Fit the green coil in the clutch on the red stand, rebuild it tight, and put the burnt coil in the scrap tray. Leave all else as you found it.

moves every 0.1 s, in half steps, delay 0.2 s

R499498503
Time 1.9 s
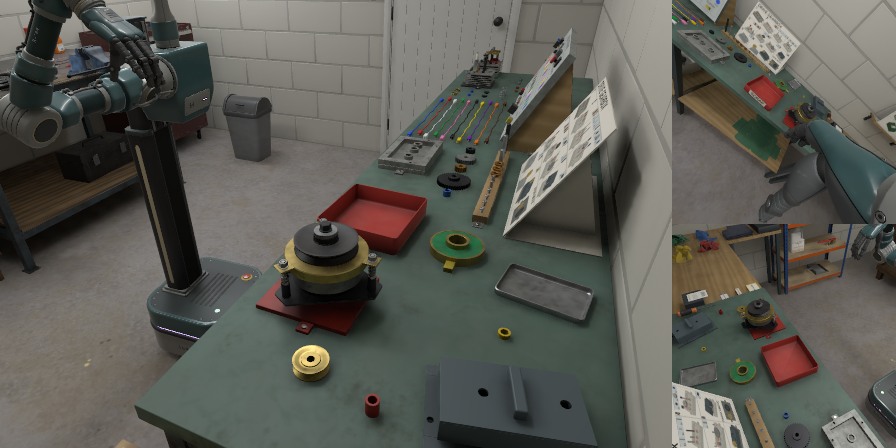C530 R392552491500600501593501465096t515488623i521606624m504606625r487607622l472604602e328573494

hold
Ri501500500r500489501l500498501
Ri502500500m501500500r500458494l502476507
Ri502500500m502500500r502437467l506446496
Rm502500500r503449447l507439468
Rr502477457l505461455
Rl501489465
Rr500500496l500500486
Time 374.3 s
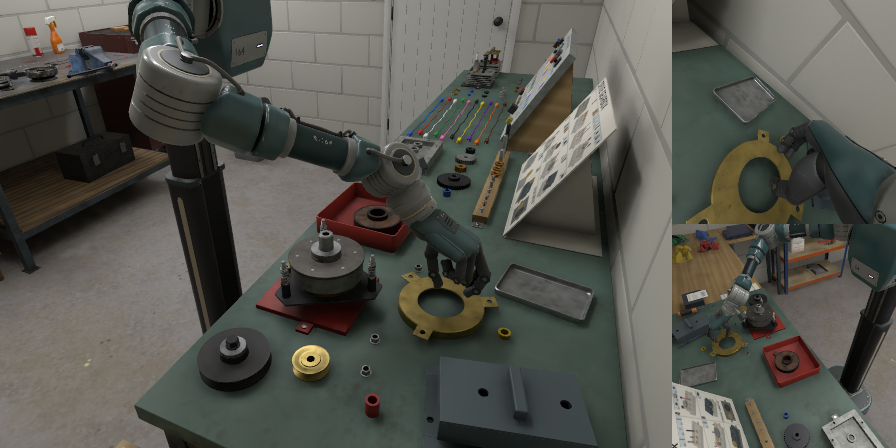C530 R544619399504600494593494463035t515521624i524571625m506571625r490541566l478540559e446536394

R503500521503442510500
R503500521500444509500
R505502524498440510500
R505504529496432511500e514552515
R505506533495426512500e518570523
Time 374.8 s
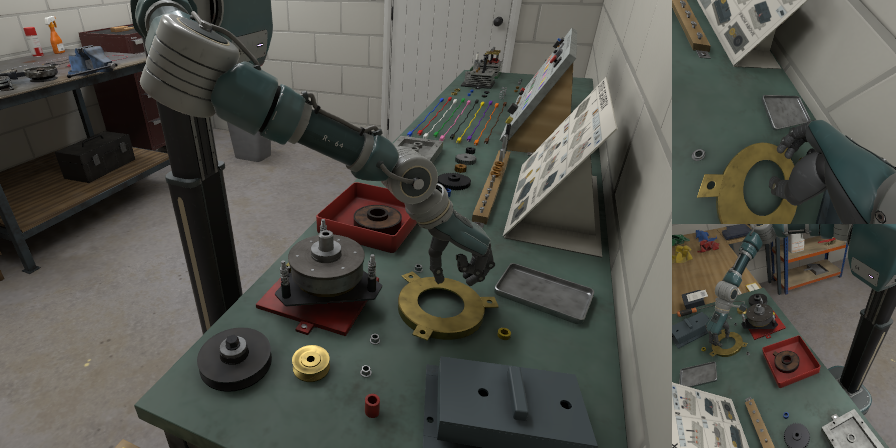C530 R545618404496600497599505513035t515521624i524571625m506571625r490541566l478540559e451528395

R503508534495418512500e537558531
R504508536495412512500e560536540
R505508533495422512500
R502506528495438509500
R501502515495464504500
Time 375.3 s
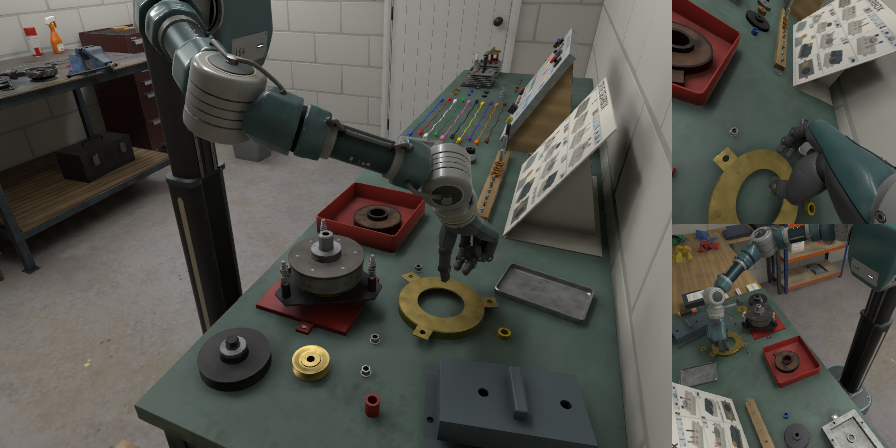C530 R547620411490599488568515572035t515521624i524571625m506571625r490541566l478540559e459539401

R498500505498484501500
R498498501
hold
hold
R499516503498500501500
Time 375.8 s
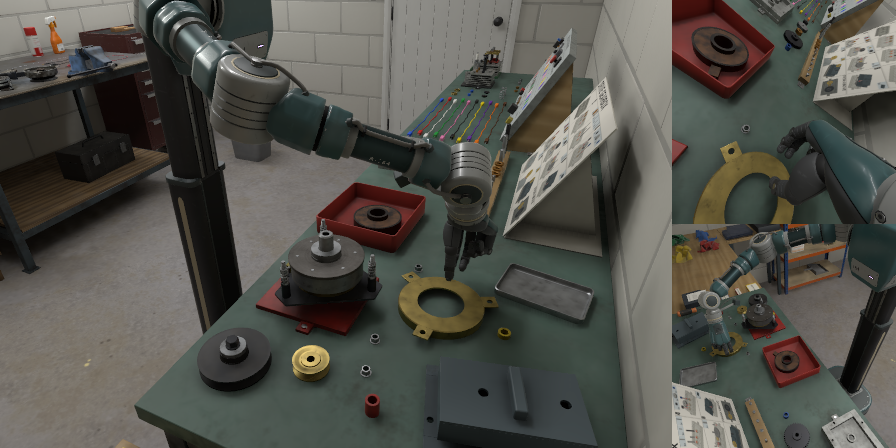C530 R547621413490598485550518585035t515521624i524571625m506571625r490541566l478540559e466541405

R499532503
R498540505498500501500
R500532504
R499524503498502501500
R499518503
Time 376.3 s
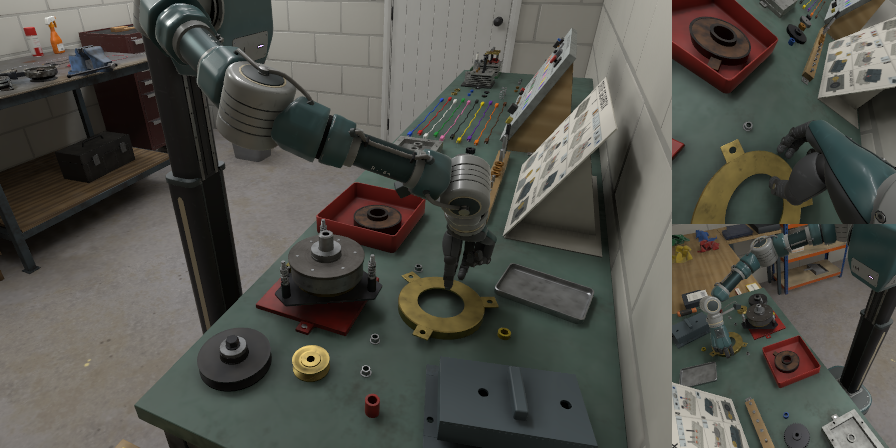C530 R547627414490598484550519584035t515521624i524571625m506571625r490541566l478540559e468544408

R497512504
hold
hold
Rt500499500i500499500m500498500
Ri500497500m500496500
hold
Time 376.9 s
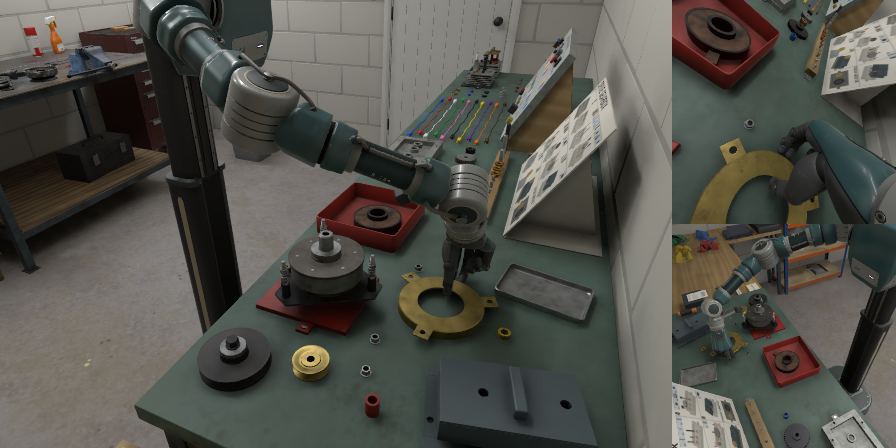C530 R547630414490598484551519584035t515521624i524570625m506571625r490541566l478540559e469546409

Rm500496500
Ri500497500m500496500
Ri500498501m500496500
Ri500498501m500496500
Ri500497501m500501500
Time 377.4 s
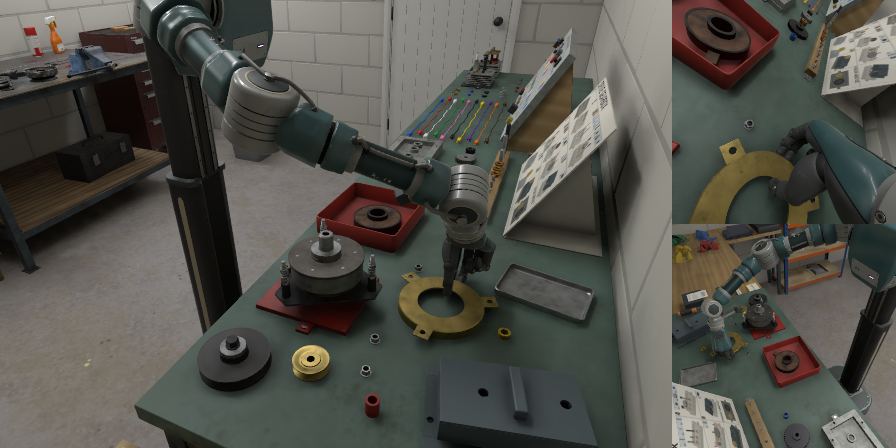C530 R548630414489598484551519584031t515520624i524566625m506565625r490541566l478540559e469546410

Ri500496500
Ri500495500
Rt500504500i500499500m500498500
Rt500510499i500496499m500496499r500500499l501500499
Rt501515497i499494498m500493498r500500497l501500497
Rt501515497i499493498
Rt501516497i499491498m500493498r500500497
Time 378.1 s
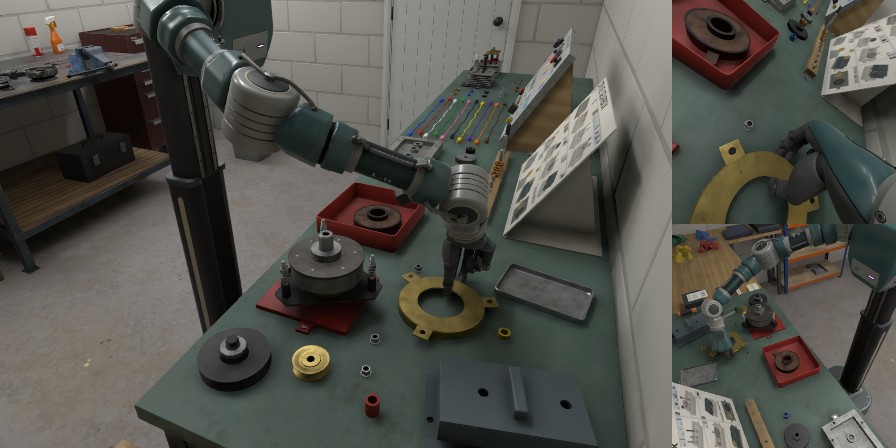C530 R548630414490598484551519584028t515521624i524564626m506564625r490541565l479540559e469546409

Rr500500497l500500498
Rl500500498
Rr500500497l500501498
hold
Rr500501497l500501498
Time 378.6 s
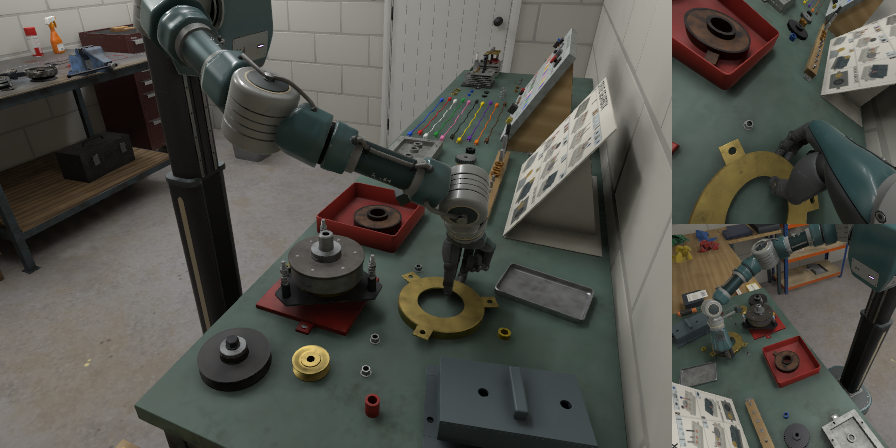C530 R548630414490598484551519584027t516522624i524563626m506564625r490541560l479540554e469546409

Rt500512497i499493498m500495498l500501498
R495504498t500510498i499494498l500501498
Rt500509499i499495499m500496499r499501498
Rt500508499i499496499m500497499r499501499
hold
Rt500507499m499498499r500500501l500499501
Ri500497499r500500502
Rl501499502
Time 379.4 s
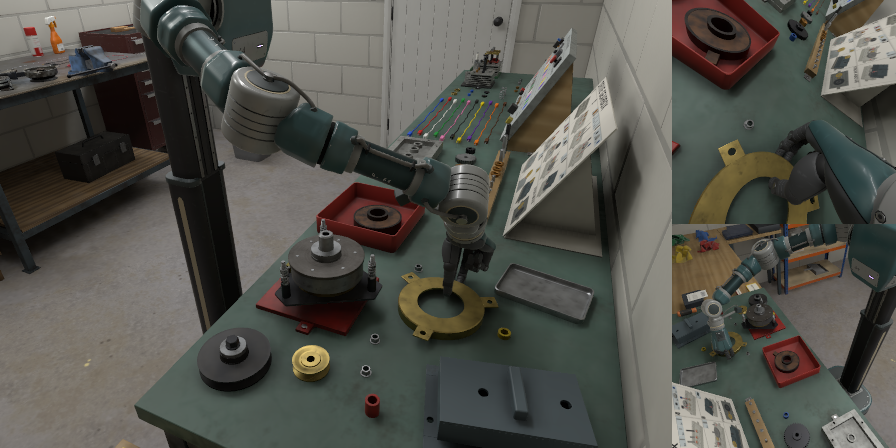C530 R548630414490598484551519584028t515521625i524563626m507564625r490542556l478542551e469546409

Rr500500502
hold
Rt500506499l500500501
hold
R496504500502498499500r500500501
R496502497504498498500m500498500
R496502497505500497500
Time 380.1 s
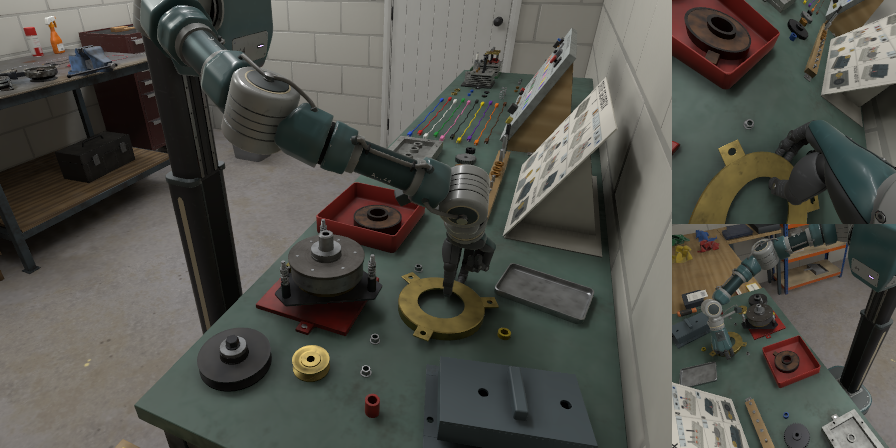C530 R548630414490598484551519584028t515520625i524563625m506564625r490542559l478540554e469546410

R496500497505500496500
R495500498505500496500
R496500500505500496500
R496500502504500498500
hold
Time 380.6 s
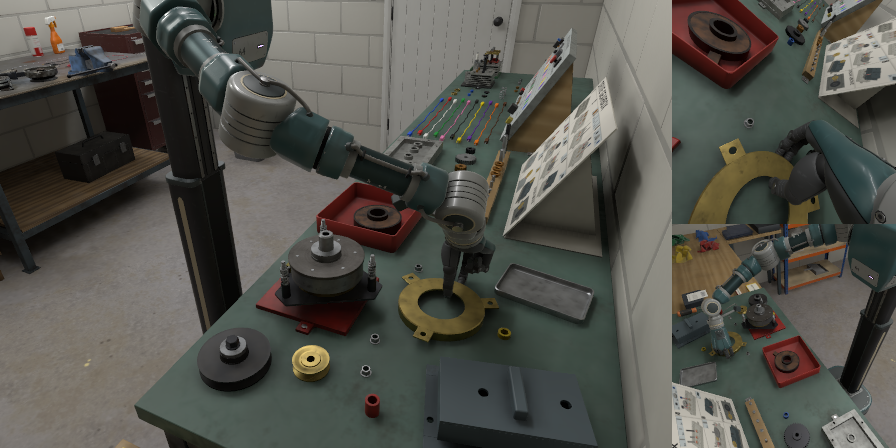C530 R547630413493599488551514585028t515521625i524564625m506564626r490542560l478540554e467548409

hold
R499500503502500499500
R499502503504500498500
R499502503504500498500
hold
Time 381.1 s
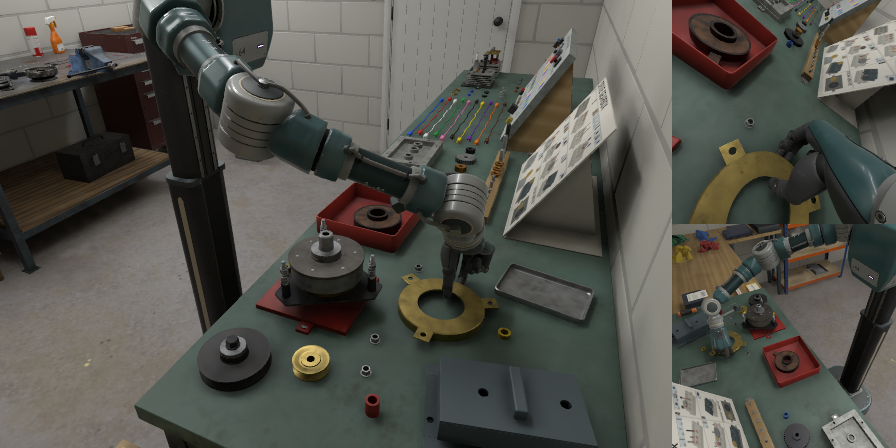C530 R547630413494599491551511585028t515521625i524563625m506564625r490542560l478540554e467548409

hold
Rt500509498i499496499m500497498r500499501l501500501
Rt501522494i498490497m500491496
Rt503535488i497483494m500485493r500500499l501500499
Rt504541484i497480492m499482492r500501497l500501498
hold
Rt504540483i497480492m499482491r500501497l500501498
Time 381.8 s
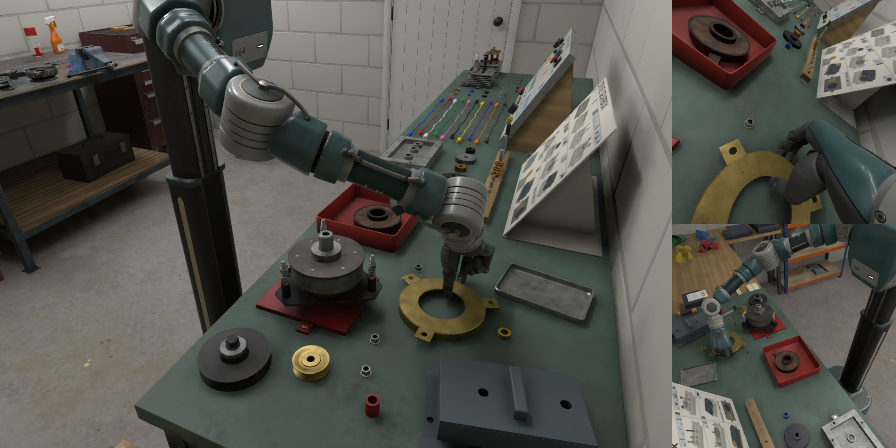C530 R547631413494600492551510586025t515523624i523562625m507563625r490541560l479540554e467549409

hold
Rt504540483l500500498
hold
hold
R501478502496504502500
R504454500496510502500e498468483
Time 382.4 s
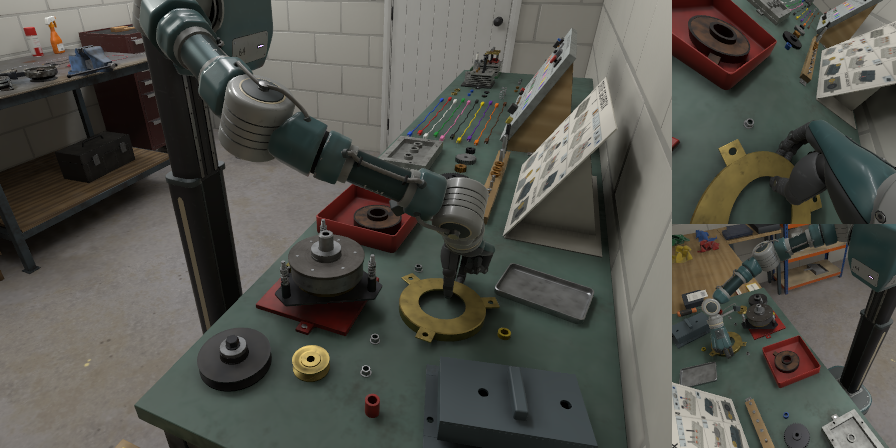C530 R547631413495600493551509586024t515523624i523562625m508562624r490542557l478541551e467549409

R515416495496530502500
R521388488495550504500
R523370478495574504500
R518372469496590502500e466412459
R492396466498594501500e448416458
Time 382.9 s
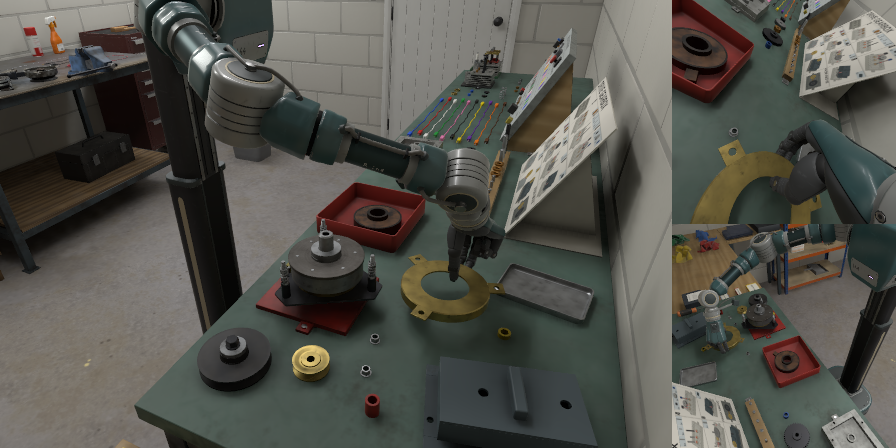C530 R550617411491599492566512575024t515523624i523562625m508562624r490542557l478541551e463540403

R465424470500590500500e437426462
R440448474501586502500e428442466
R421466479501584502500e419464471
R402482481501582502500e407498474
R380492483499588503500e394530479
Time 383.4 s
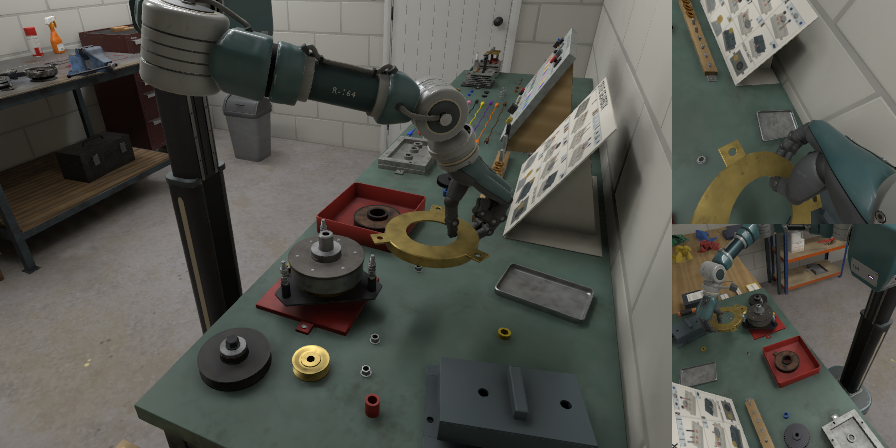C530 R546595403488599499599512509024t515523624i523562625m508562624r490542557l478541551e449521393

R357492481499598503500e386530485
R345498480499608503500e386514491
R350506484501610502500e410500497
R372520489501604502500
R403534492502596504500
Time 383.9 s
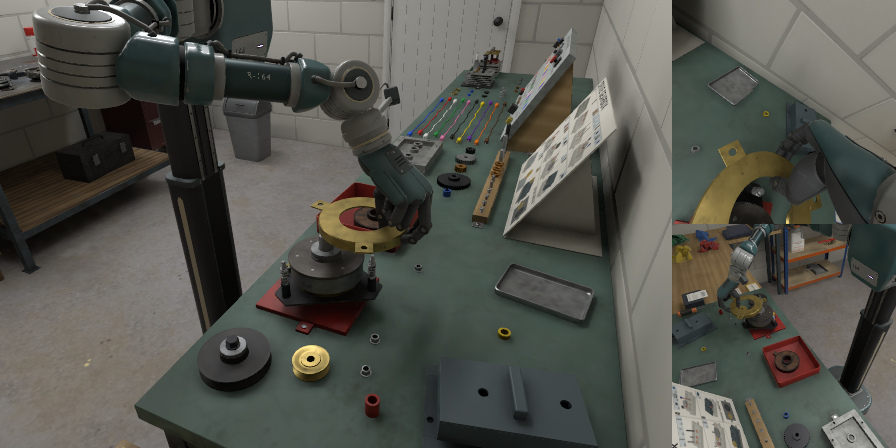C530 R515592398491599508576512436024t515523624i523562625m508562624r490542557l478541551e421523388

R434542492502578504500
R461546497502556504500
R478540500502534504500
R491530504
R497518504t505540483i498481493r499501499
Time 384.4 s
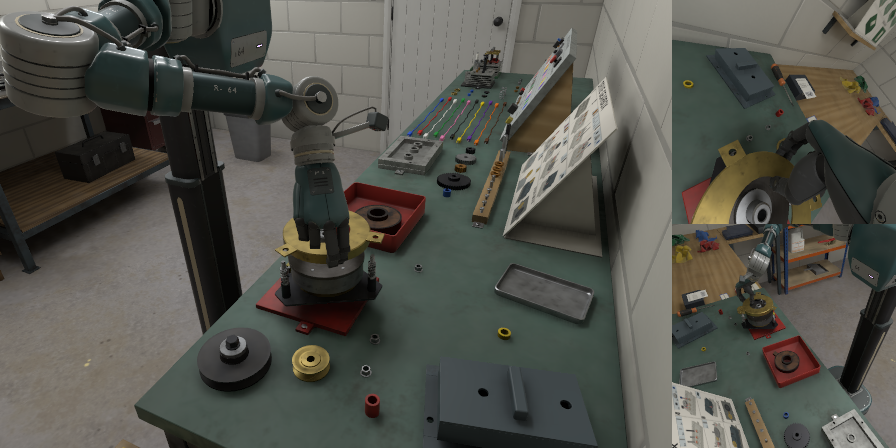C530 R493600395500599512513512402024t515523624i523562625m508562624r490542557l478541551e414526388

hold
R499500503503500501500
hold
R499496503
hold
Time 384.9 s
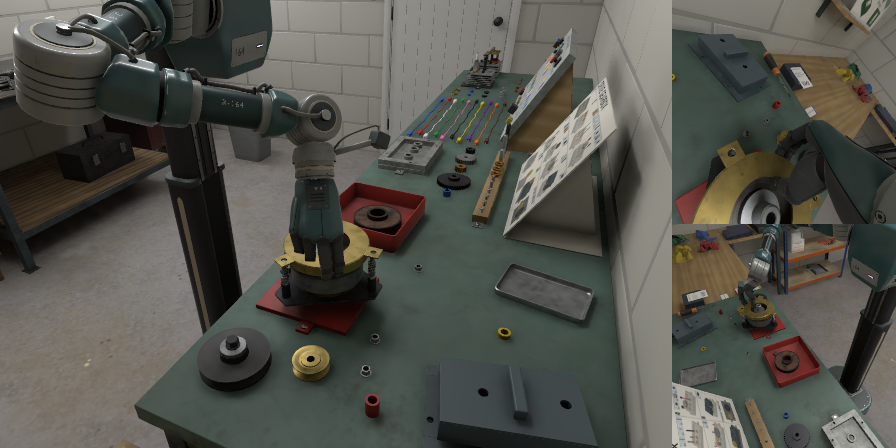C530 R492605395499599512506512401024t515523624i525562625m508563625r489543556l478541551e416527388

R497494504497504499500
R495494504493508499500
R495498504t506541483
R497504504
R499508503
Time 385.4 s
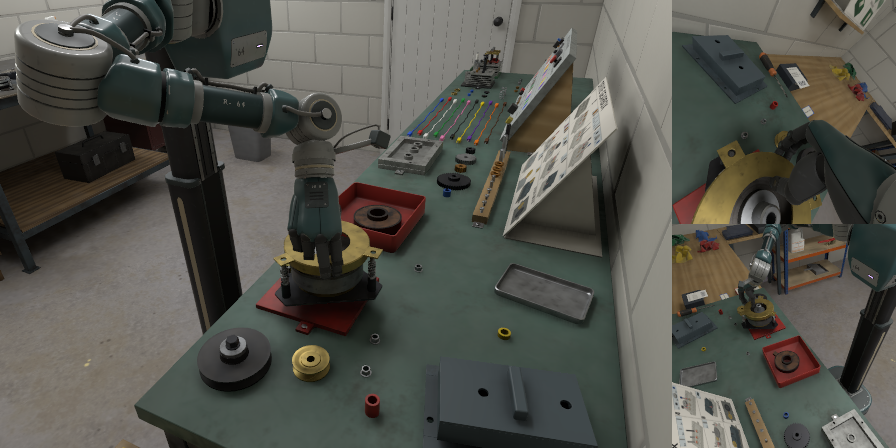C530 R492605395500600509503509400024t515523624i525562625m508563625r489543556l478541551e417528388

R499512503
R499512503
R499510503
Rt504530486i496481492m497482491
Rt501518492i496481492m498483493
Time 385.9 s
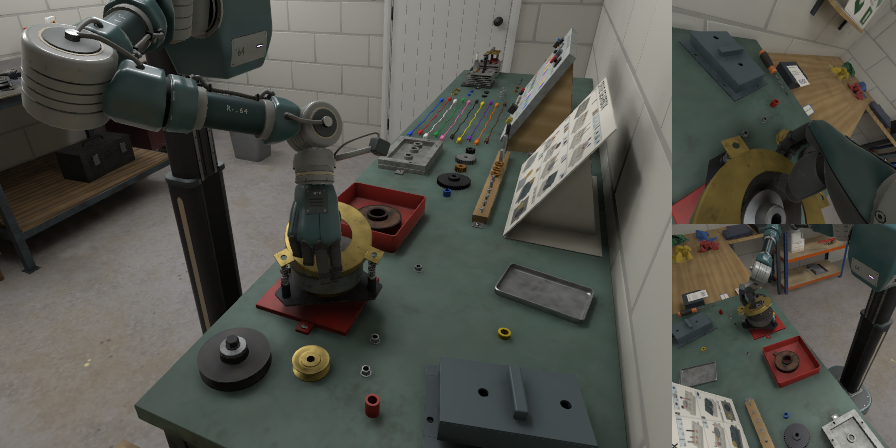C530 R492608395500600509503509400005t518539620i524558624m507559623r489543556l478541551e418529389

hold
Rt501516493m501485493
hold
Rt499510497i497487495m501491495
Rt498502500i498490496m502494497l500501500
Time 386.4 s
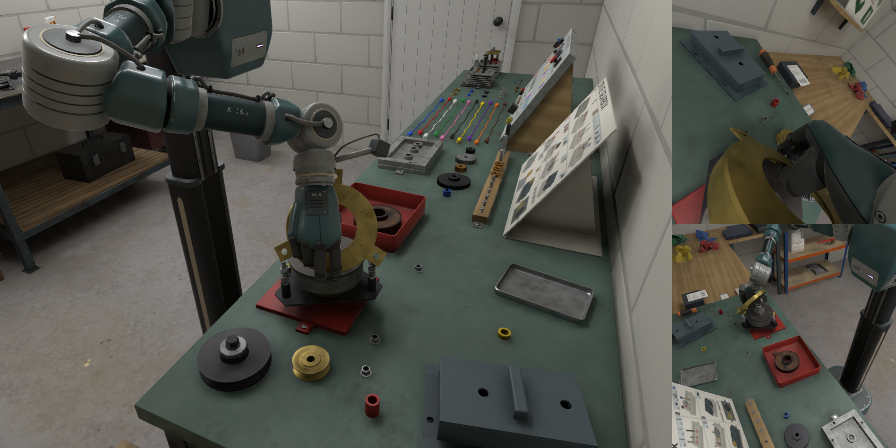C530 R492608395500600509503509400000t519545618i524556624m504554623r489543556l478541551e418529389

Rt497496503i499493498m502497499
R499494503t497494503i499494498m501498499
Rt497493503i499496499m500499499
Rt498497501i499498499
Rt499499500
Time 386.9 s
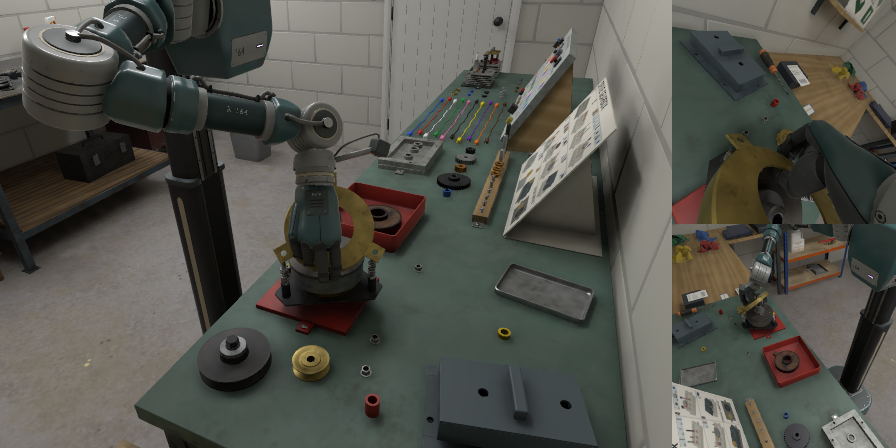C530 R492608395500600509503509400005t516535622i523555625m506555624r489543556l478542551e418529389

Ri500498499m500498499l501499501
Rt500501500m500501500r500499501
Rt501501500i500498500r500499502l501499502
Rm500502501
Rt501503500i499496500m500500501r500499502l501499502
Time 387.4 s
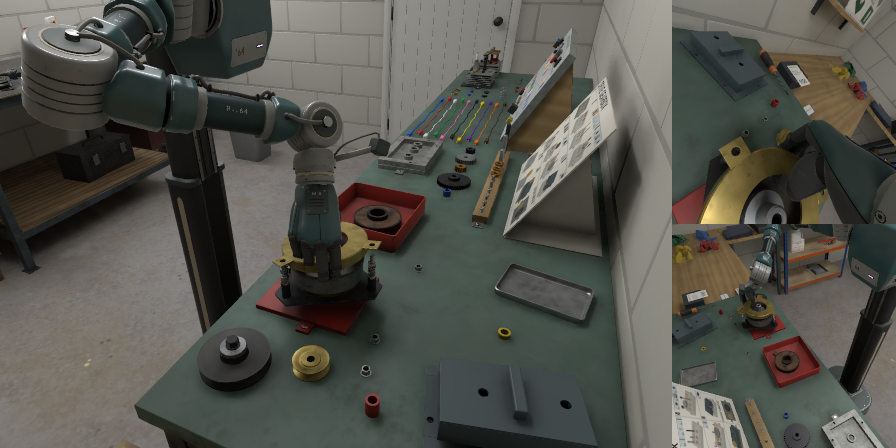C530 R492608395500600509503509400011t514530624i524557625m506555624r489543557l478541551e418529389

Ri499496499
Rt501502500
Rr500500501l500500501
R497496504498502501500
R498496505498506501500t502503500
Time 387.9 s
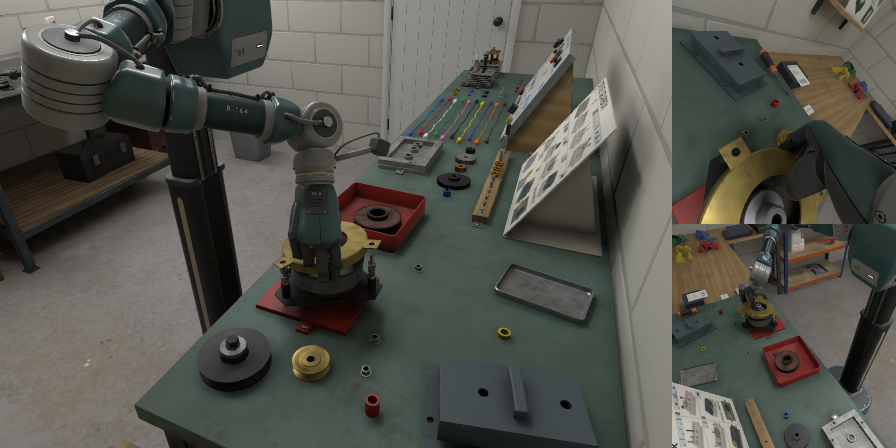C530 R492608395500600509503509400012t514529624i524557626m506556625r490542559l479540554e418529389

R498496505500508500500
R498496505500508500500
R496496506500508500500t502503499
R497496508500508500500
hold
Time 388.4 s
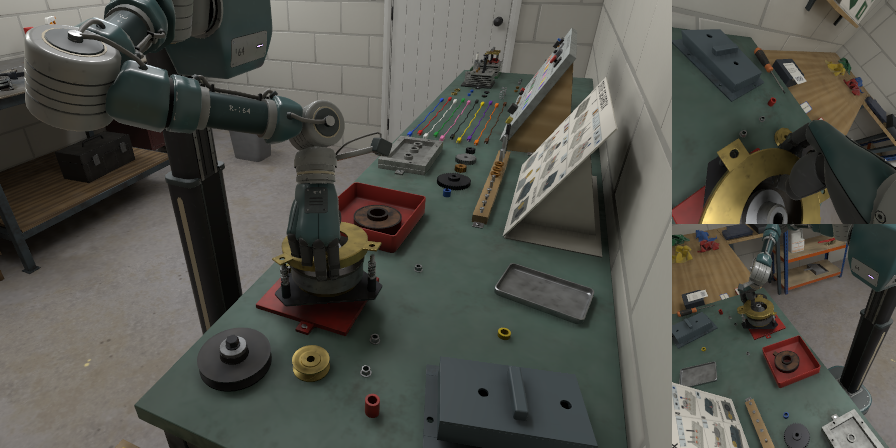C530 R491607396500600509498509400012t514529625i524557626m506556625r490542560l478540554e418529389

hold
hold
R499498503500504500500
R499498503500506500500
R499498503500506500500
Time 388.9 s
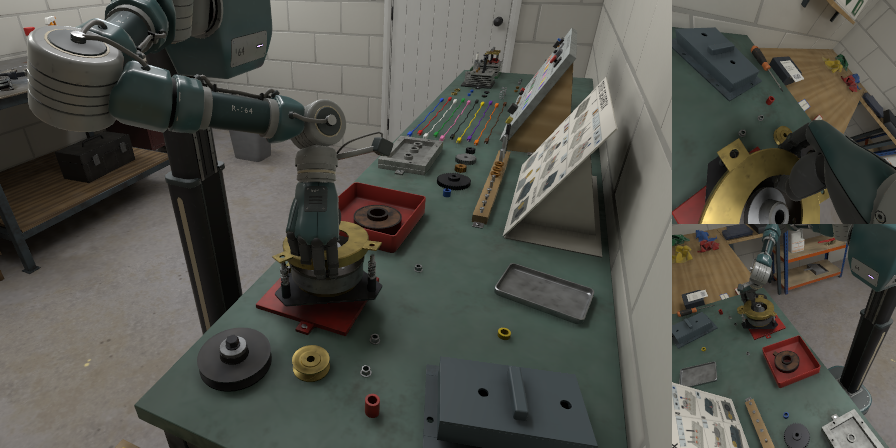C530 R491607396500600509495509401012t514529624i524557626m506556625r490542560l478540554e419530389

R498498501500504500500
R498498501500504500500
hold
hold
R499498503t502503500i499497499
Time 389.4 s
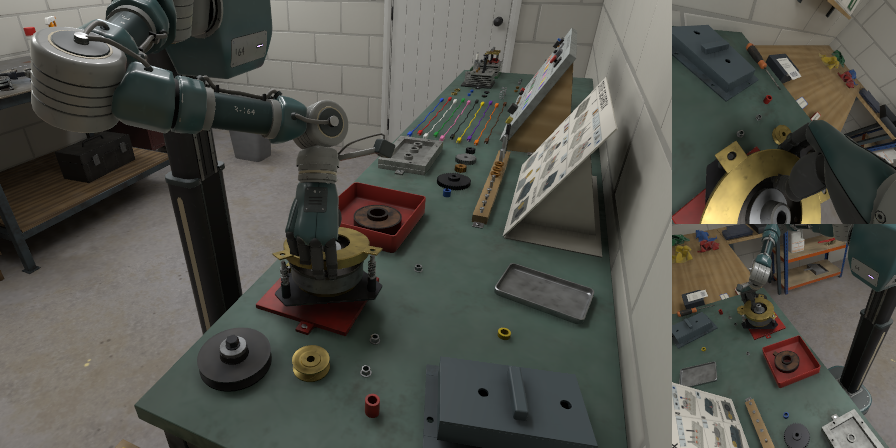C530 R491607396501600509491509401013t515529624i524557626m506555625r490542560l478540554e420530389

Rt501501500i500499500
Rt500499500i500501500
Ri500501500m500502500
Rt500498500i500502500m500503500
hold
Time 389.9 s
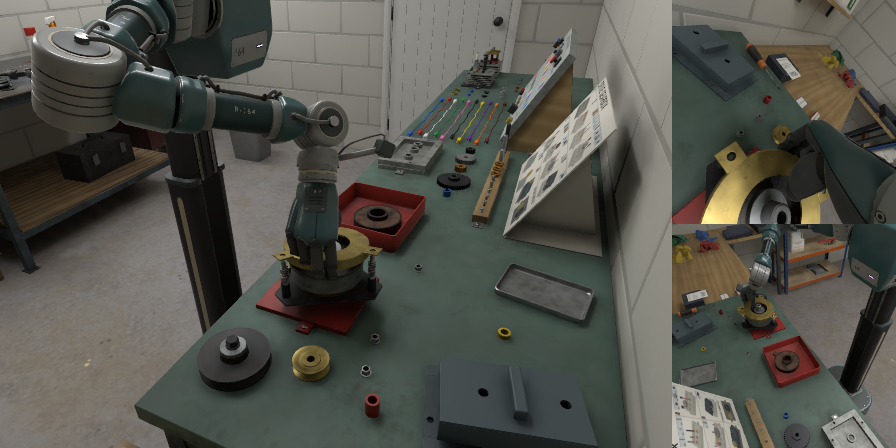C530 R491607396501600509490509401015t514527624i524559626m506555624r490542560l478540554e420530389

R499498503
hold
Rt500499500i499500499m500502500
Rt500497500i499502499m500504500
hold
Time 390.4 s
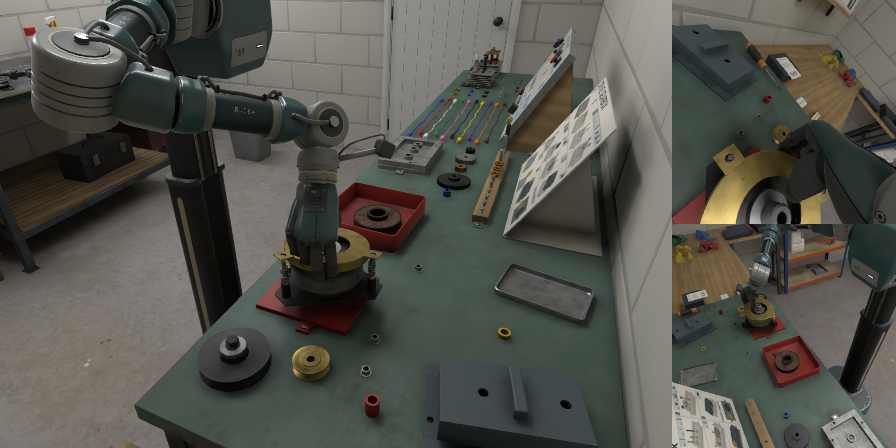C530 R491608396501600509490509401019t514525624i524561626m506558625r490542560l478540554e420530389

Rt500499500i500502500
Rt500499500i500504500m500504500r500500501l500500501
Rt501498500i500508499m500508500r500499503l501499502
R499496503i500508499m500509500r500499504l501499504
Rt501497500i500504500m500506499r500498503l501499504
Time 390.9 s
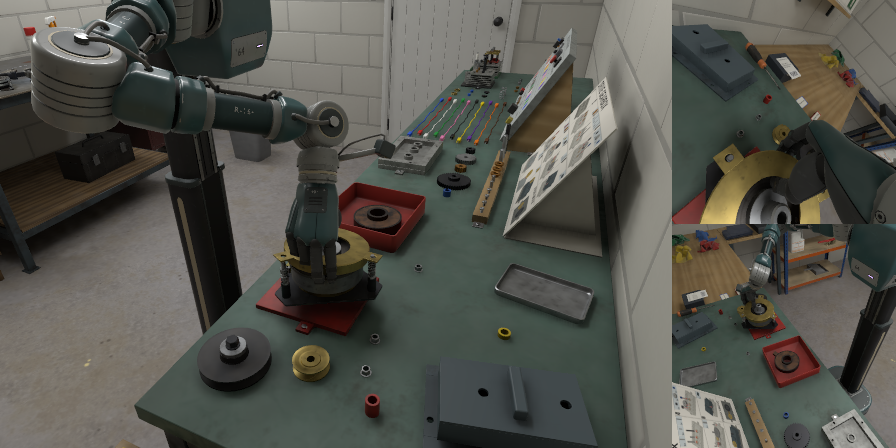C530 R491608396501600509490509401027t514523624i524566626m506565625r490542560l478540555e420530389

Rt500495500i500502500m500504499r500499503l500500502
Rt500495500m500501500r500500502l500500501
R499498503t500494500m500499500l500500501
Ri500500501m500498501
Rt500494501
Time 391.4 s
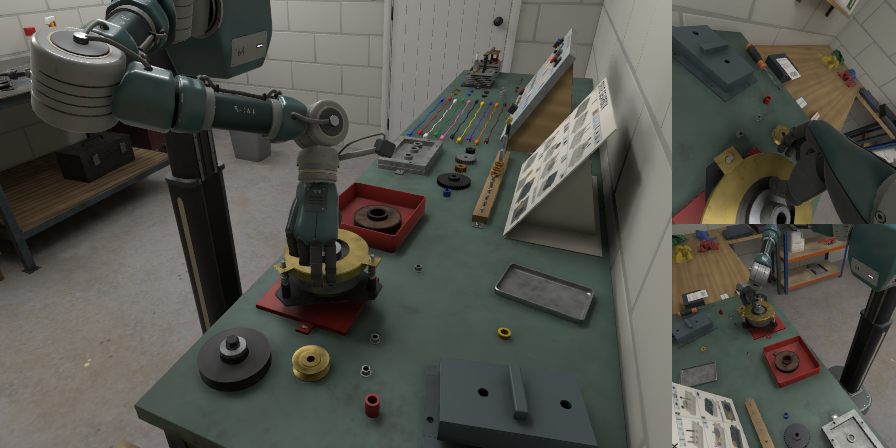C530 R491607396501600509490509401037t515521624i524572625m506574625r490540565l478539559e420530389

hold
Rt499494501
hold
R500486504497492499500t499503501i500494500m500495500
R502464504496476500500t499504500
R505444491496454500500t500505500e454470498
R510434471496432500500t500504499i500497499m500498499e431462500
R519444444495412498500t500506499i500497499m500498499r500500498l501500498e418460505
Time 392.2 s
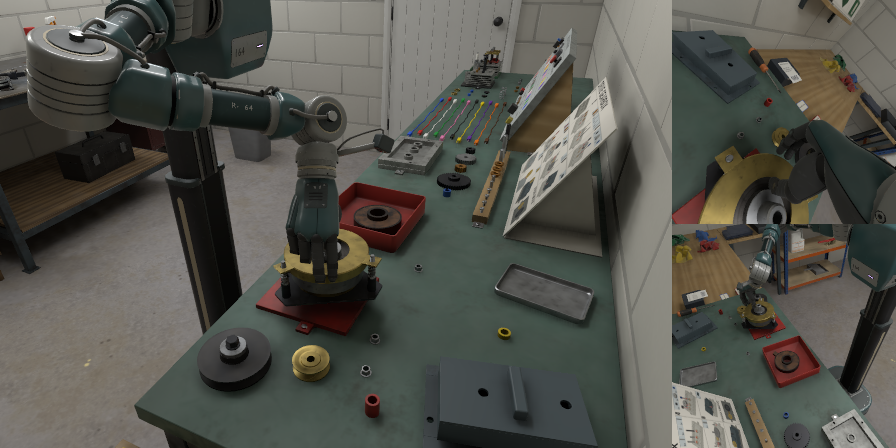C530 R492604396500600508497508400031t515522625i524568626m506568626r490540566l478539560e418529389

R528466422496400497500t500501500i500500499m500499500r500500501l501500500
R532492415496402497500t500503500i500499500m500498500r500500499l501500499
R527508424496414495500r500500498l500501498
R523518438497422495500t500501500i500501501m500501500r500500501l500500501
R519524453497432495500t500499500
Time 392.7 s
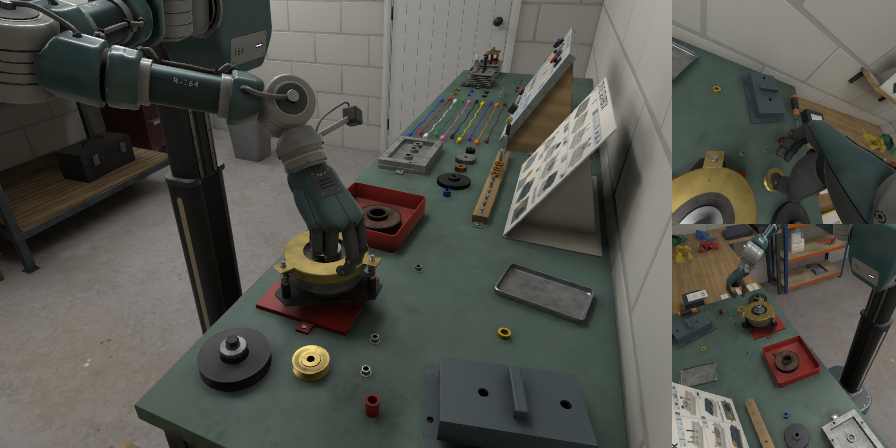C530 R497594381496600504564505423023t515527624i524565625m506566625r490540565l479539559e402521390

R514532464497440495500l500500502
R508540476498446496500i500501500
R506540477498448496500
R506546481498450496500
R506556486498450496500
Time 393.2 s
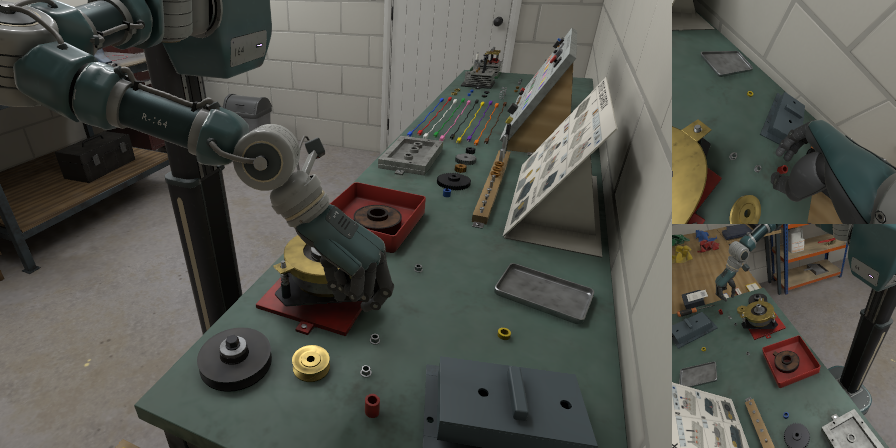C530 R501601369498600501596502471024t515527624i524566626m506566625r490540566l479539560e403522390

R504566489498448496500e542550499
R503568492500450496500e540564505
R501568497500458496500
R500556500501468497500
R501532502499482498500
